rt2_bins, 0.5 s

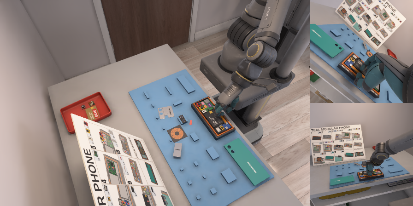R 319 243 863, 0 12 -99, 100 0 0, 3, tips 15 28 90, 15 51 92, 6 36 62. Base. Camera 684 509 1490, -23 -54 -81, -89 45 -4

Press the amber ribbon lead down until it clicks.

0 128 127 115 128 128 128 245 128 128 128 128 128 128 128 128 128 128 128 128
